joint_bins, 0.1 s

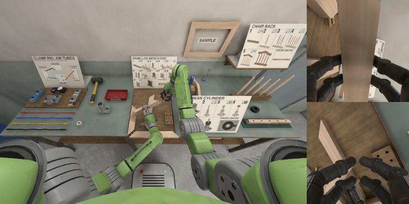R joints -6 14 47 54 136 144 -106, 589 -94 169, 5 22 -97, -50 -84 -21, 4, tips 19 -10 146, 18 10 147, -18 11 147, -18 -11 147. L joints -46 -15 17 83 73 75 80, 530 56 111, 95 30 -11, 5 18 98, 37, tips 18 25 146, 18 -27 146, -18 -28 146, -18 25 145. Torso joints 762. Base. Head 0 54. Camera 107 0 779, 58 0 -81, 0 -100 0

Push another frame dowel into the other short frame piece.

126 136 119 125 133 125 139 8 128 128 128 128 128 128 128 128 128 128 128 128 128 128 128 128 128 128 128 44 128 128 128 128 128 128 128 128 128 128 128 128 128 128 128 128 128 128
